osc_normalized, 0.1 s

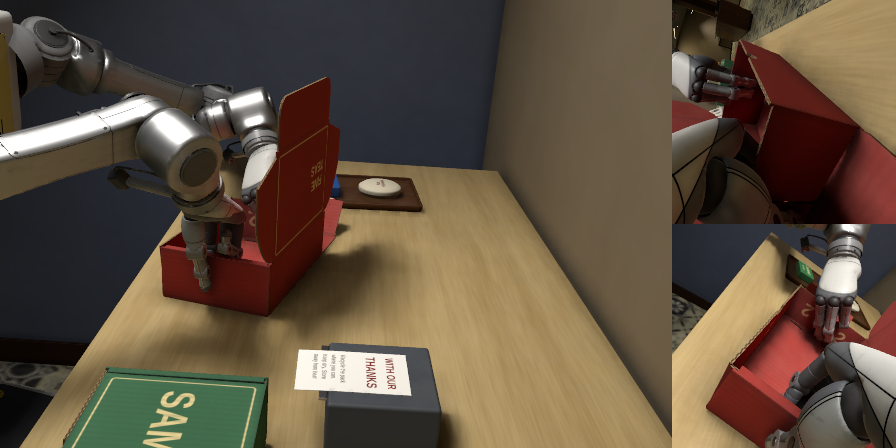R 619 -124 41, 2 -2 -100, -2 100 -2, 3, tips 17 41 134, 24 61 134, 7 60 133, -11 47 59. L 646 114 29, 60 1 -80, -1 100 0, 1, tips 16 -38 135, 26 -56 135, 7 -55 135, -11 -46 60. Base. Camera 1029 -963 473, -25 90 -35, 96 29 6

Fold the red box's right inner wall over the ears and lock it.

[0.000, 0.000, 0.000, 0.000, 0.000, 0.000, 1.00, 0.000, 0.000, 0.000, 0.000, 0.000, 0.000, 0.000, 0.000, 0.000, 0.000, 0.000, 0.000, 0.000, 0.000, 0.000, 0.000, 0.000, 0.000, 0.82, -0.006, 0.026, 0.000, 0.000, -0.031, 0.000, 0.001, -0.036, 0.001, 0.000, 0.004, 0.012, 0.000, 0.000, 0.000]
